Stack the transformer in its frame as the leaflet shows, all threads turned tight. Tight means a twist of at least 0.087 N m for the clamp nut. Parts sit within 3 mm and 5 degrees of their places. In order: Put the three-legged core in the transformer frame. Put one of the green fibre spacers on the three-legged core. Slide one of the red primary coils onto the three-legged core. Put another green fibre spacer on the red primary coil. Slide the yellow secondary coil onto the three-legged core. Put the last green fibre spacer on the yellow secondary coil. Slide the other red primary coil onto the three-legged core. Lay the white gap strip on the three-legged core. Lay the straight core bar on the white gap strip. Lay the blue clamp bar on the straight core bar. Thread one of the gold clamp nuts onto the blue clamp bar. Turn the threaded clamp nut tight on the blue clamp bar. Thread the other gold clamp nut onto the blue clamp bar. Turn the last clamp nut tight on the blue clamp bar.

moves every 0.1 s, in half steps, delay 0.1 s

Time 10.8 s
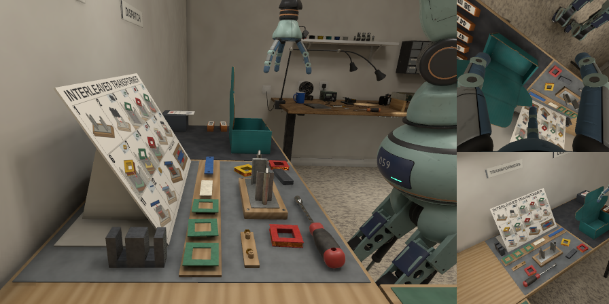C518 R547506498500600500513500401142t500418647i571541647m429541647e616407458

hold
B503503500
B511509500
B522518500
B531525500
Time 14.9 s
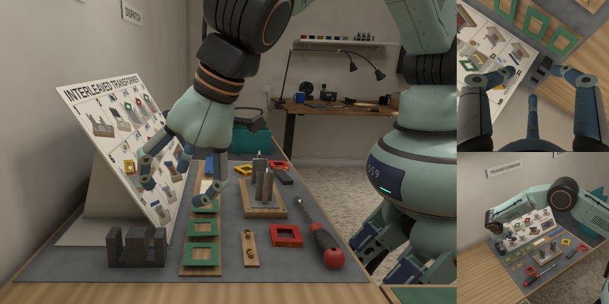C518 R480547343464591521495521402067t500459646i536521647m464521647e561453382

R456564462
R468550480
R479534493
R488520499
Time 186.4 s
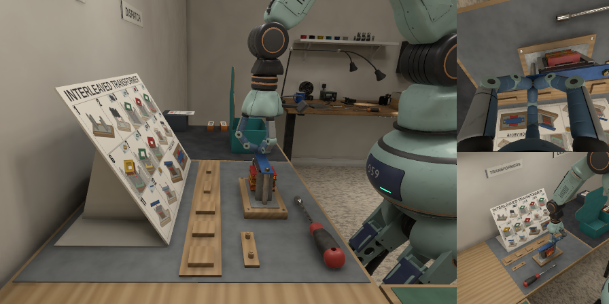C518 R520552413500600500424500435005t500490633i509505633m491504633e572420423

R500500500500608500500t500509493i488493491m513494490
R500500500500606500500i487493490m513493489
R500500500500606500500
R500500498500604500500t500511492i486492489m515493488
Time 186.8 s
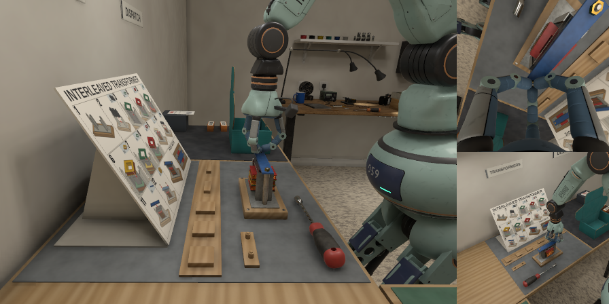C518 R520553413500600500400500509004t500490633i509505633m491504633e572421423

R500500498500606500500
R500500500500608500500t500512491i485491487m516492486
R498500500500604500500
R498502500502604500500t500512490i483490486m517491485
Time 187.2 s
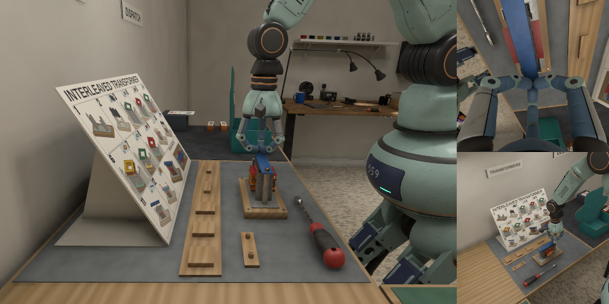C518 R520553413501600500430500572004t500490633i509505633m491504633e572421423

R498502500502608500500
R498500500500606502500t500513489i482490485m518490483
R498500500500606502500
R498500500500606500500t500514488i481489483m520490482
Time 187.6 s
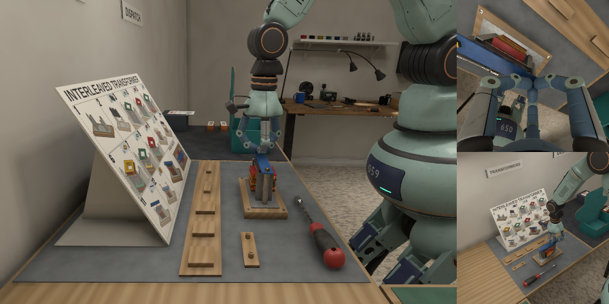C518 R520553413500600500502500600004t500490633i509505633m491504633e572421423

R498500500500606500500
R498500500500602500500
R498500500500586500500
R500500500500564500500
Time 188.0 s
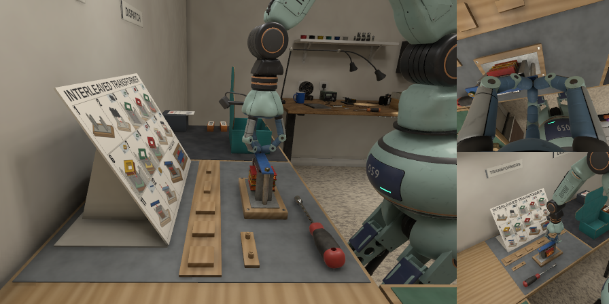C518 R520553413500600500577500563004t500490633i509505633m491505633e572421423

R500500500500534500500
R500500500500512500500
hold
hold
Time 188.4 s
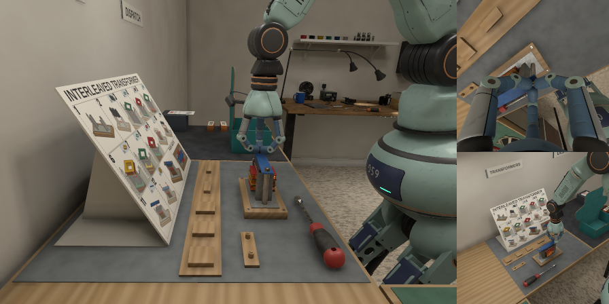C518 R520553413500600500590500544004t500490633i509505633m491505633e572421423

R500500500500498500500t500511491i485491488m516492486
Rt500504497i494497496m506497496
R500500500500496500500t500499500i501500500m499500500
R498502500500490500500t500497500i503502500m497502500
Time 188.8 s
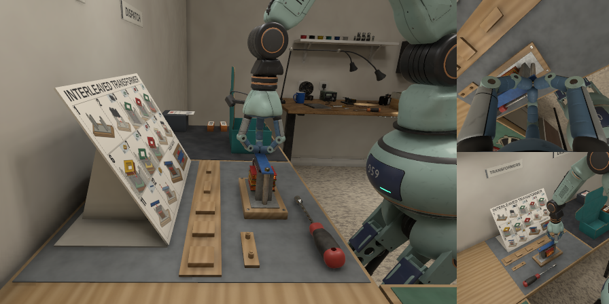C518 R520553413500600500589500545004t500490633i509505633m491504633e572421423

R498502500500474500500t500495500i504502500m496502500
R500500500500454500500t500496500m497502500
R502500500500428500500
R500500500500406500500
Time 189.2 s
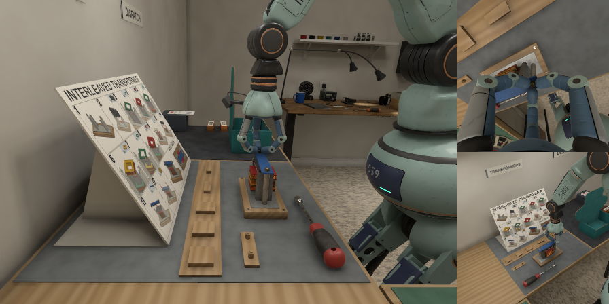C518 R520553413500600500574500567013t500485633i512507633m488506633e572421423

R500500500500396500500
R500500500500392500500
R500500500500394500500
R500500500500392500500
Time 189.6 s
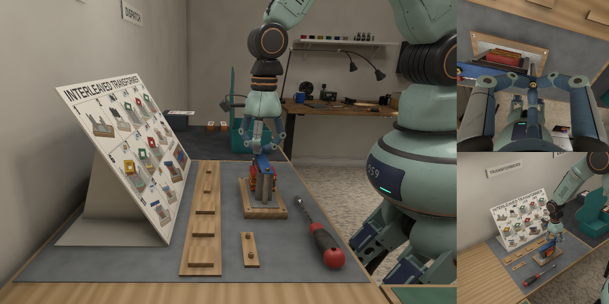C518 R520553413500600500506500600013t500485633i513507633m488507633e572421423

R500500500500394500500
R500500500500396500500
R500500500500392500500
R500500500500394500500
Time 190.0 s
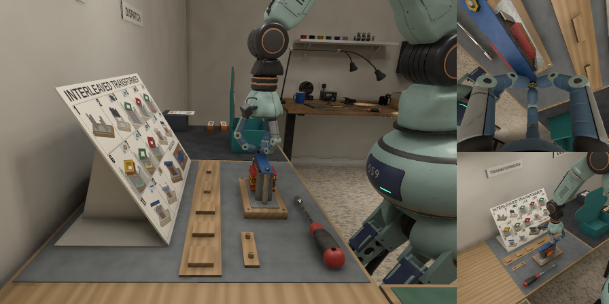C518 R520553413500600500433500574013t500485633i513507633m488507633e572421423

R500500500500392500500
R500500500500394498500
R500500500500394498500
R500500500500394500500
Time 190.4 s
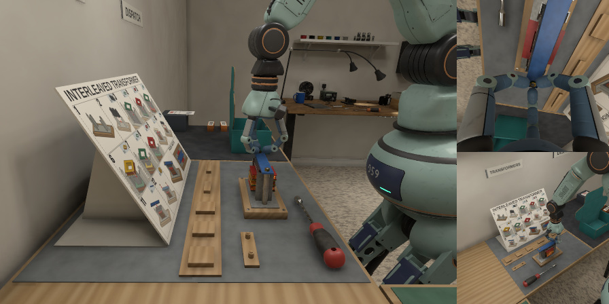C518 R520553413500600500401500513013t500485633i513507633m488507633e572421423

R500500500500396500500
R500500500500394500500
R500500500500394500500
R500500500500394500500
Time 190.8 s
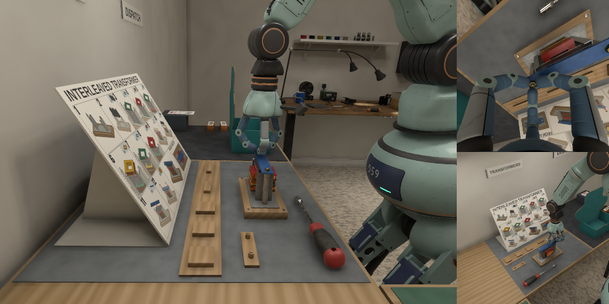C518 R520553413500600500428500431013t500485633i513507633m488507633e572421423

R500500500500392500500
R500500500500394500500
R500500500500394500500
R500500500500394500500
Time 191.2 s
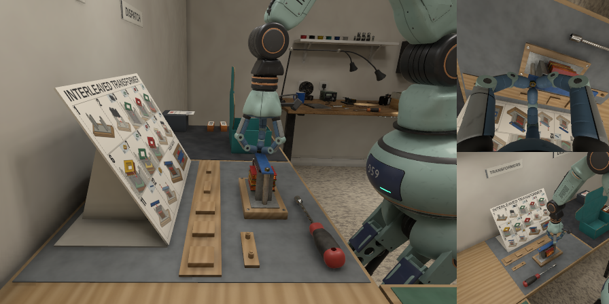C518 R520553413500600500499500400013t500485633i513507633m488507633e572420423

R500500500500396500500
R500500500500396500500
R500500500500414500500
R500500500500436500500
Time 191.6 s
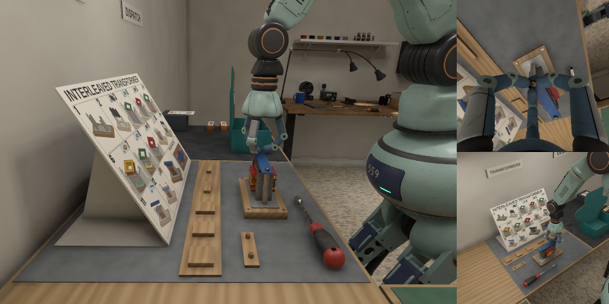C518 R520553413500600499569500428013t500485633i513507633m488507633e572421423

R500500500500464500500
hold
hold
Rt500505500i495497500m505498500
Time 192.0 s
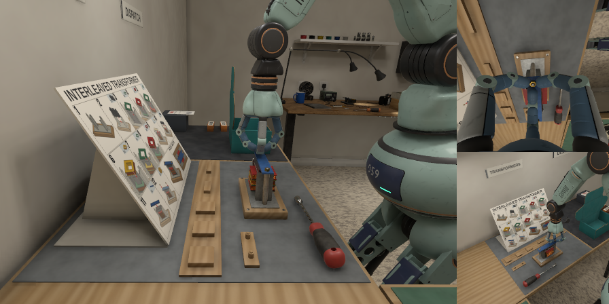C518 R520553413500600499584500445013t500485633i513507633m488507633e572421423

R500500500500502500500
R500500500500504500500t500505500i495497499m505498499
R500500500500510500500t500505500i499500499m505497499
R500500500500526500500t500503498i495497496m504497497
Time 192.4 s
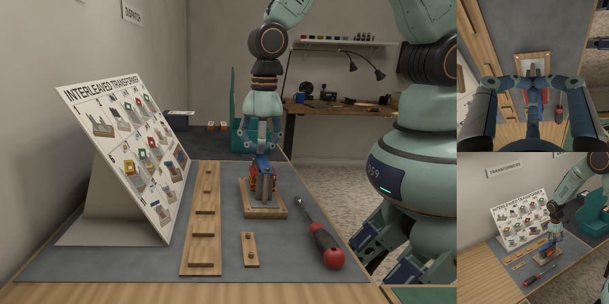C518 R520553413500600499582500443005t500490633i509505633m492505633e572420423

R500502500500546500500t500503497i494497496m505497496
R500502500500574500500m505496495
R500502500500596500500t500504496m506496495
R500502500500604500500i493496495
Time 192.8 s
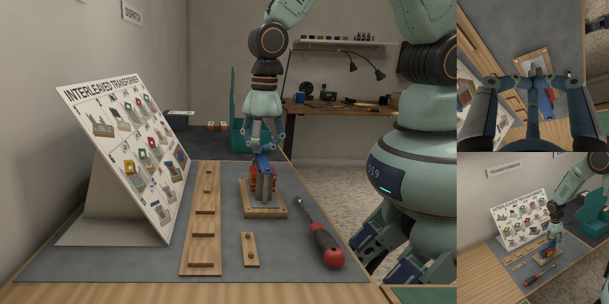C518 R520553413500600499551500414005t500490633i509505633m492505633e572420423

R500502500500606500500t500505496i492496495m507496494
R500500500500606500500t500506496m508496494
R500500500500606500500t500507495i491495494m509495493
R500500500500608500500
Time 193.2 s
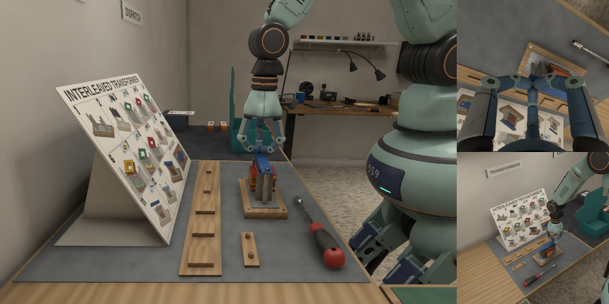C518 R520553413499600500473500404005t500489633i509505633m492505633e573420423

R500500500500606500500i490494493m510494492
R500500500500608500500t500508494i489494492m511494491
R500500500500606500500
R500500500500606500500t500509493i488493491m512493490
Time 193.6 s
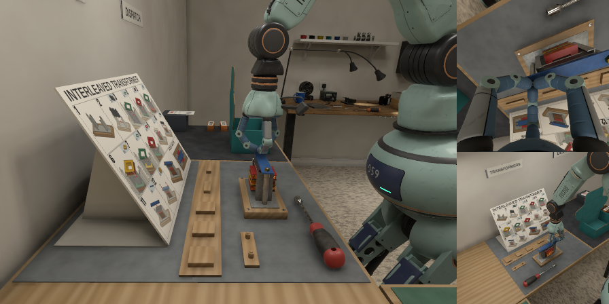C518 R520553413500600500413500451005t500489633i509505633m492505633e572421423

R500500500500608500500
R500500498500606500500t500510492i487493490m513493489
R500500498500606500500t500511492i486492489m514492488
R500500498500606500500
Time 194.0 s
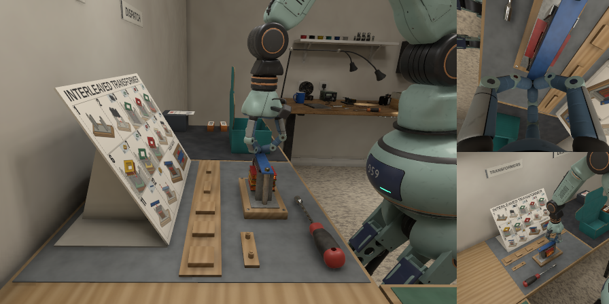C518 R520553413500600501404500529004t500490633i509505633m492505633e572421423

R500500498500606500500t500512491i485491488m516491487
R500500498500606502500t500512490i484491487m516491485
R498500500500606502500
R498500500500606500500t500513489i483490485m517490484
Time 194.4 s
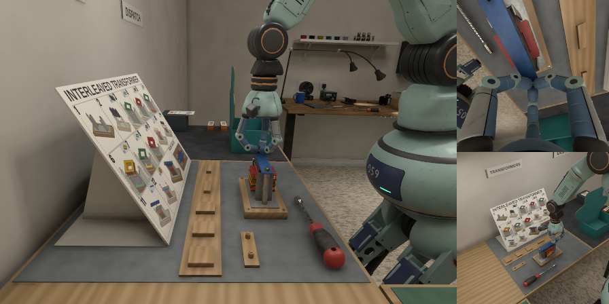C518 R520553413500600500454500589004t500490633i509505633m492505633e572421423

R499500498500606500500
R498500500500606500500t500514488i482489484m519489482
R498500500500606500500
R498500500500608500500t500515487i481489483m520489481
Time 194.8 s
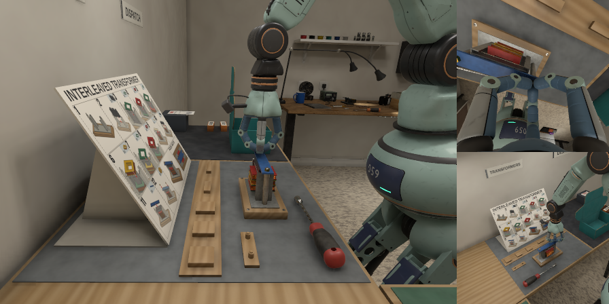C518 R520553413500600500521500598004t500490633i509505633m492505633e572421423

R498500500500606500500
R498500500500586500500
R498500500502564500500
R500500500500488500500
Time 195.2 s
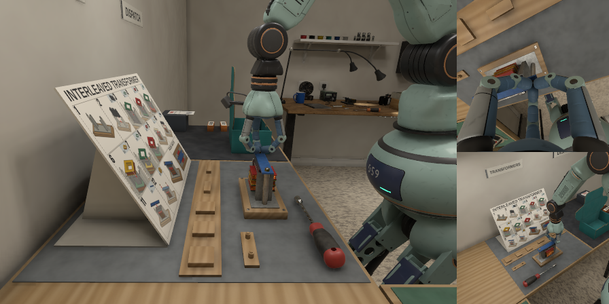C518 R520553413501600500585500553005t500490633i510505633m492506633e572421423

hold
hold
hold
hold
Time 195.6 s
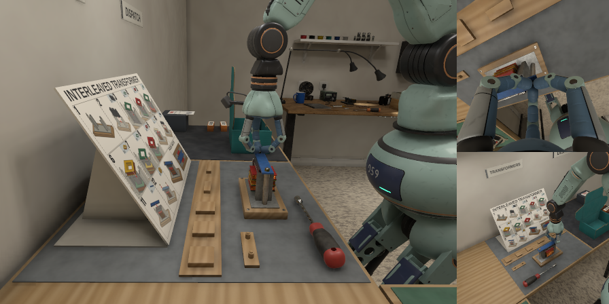C518 R520553413501600500578500563004t500490633i509505633m491505633e572421423

R500500500500510500500
R500500500500518500500
R500500500500522500500
R500500500500520500500
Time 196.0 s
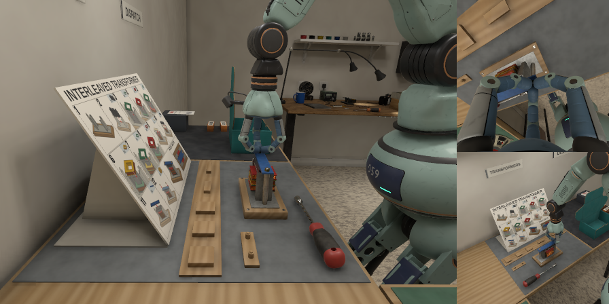C518 R520553413501600500584500554005t500490633i510505633m492506633e572421423

R500500500500514500500
hold
hold
Rt500512491i484492488m515490486
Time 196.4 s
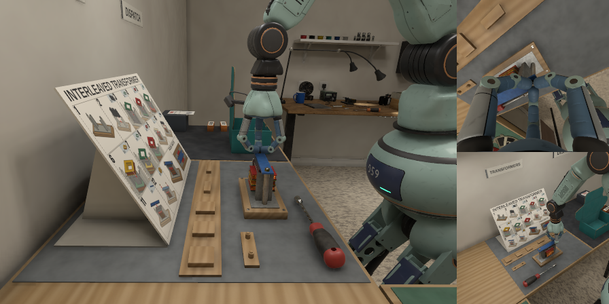C518 R520553413501600500587500549005t500490633i510505633m492506633e572421423

Rt500504497i494497496m506496496
Rt500499500i501500500m499500500
Rt500497500i503502500m497502500
Rt500494500i505503500m495503500
Ri504503500m494503500
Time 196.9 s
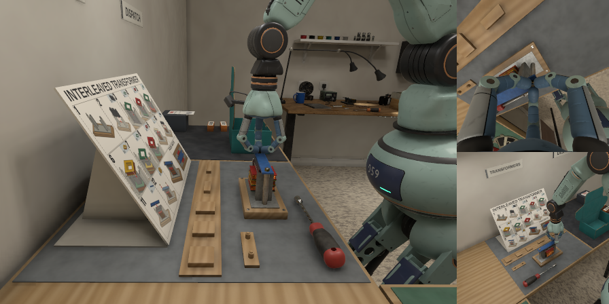C518 R520553413501600500587500549011t500487633i512506633m490507633e572421423

hold
Rm498500499
hold
hold
R500478500t500495499i504503499m495503500
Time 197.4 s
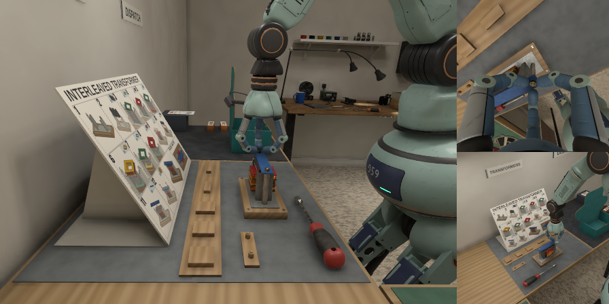C518 R520553413501600499587500549017t500483633i515508633m486508632e572421423

R502454500t500486499i512508499m488507500
R508432502
R517418504t500492500i508505500
R533414510
